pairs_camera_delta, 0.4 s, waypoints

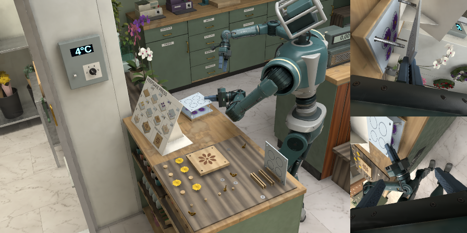R 298 -304 2216, -11 99 -1, 35 5 94, 110. L 192 -108 2168, -99 7 14, -14 -82 -56, 3. Base. Camera 2034, -9 -84 -54

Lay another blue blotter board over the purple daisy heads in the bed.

R: position x=+0 y=+0 z=+0 | L: position x=+1 y=+8 z=+6 rotation rx=-0.5 ry=-0.5 rz=-0.1 grip=-3 | base forward=+0 left=+0 turn_left=+0.0
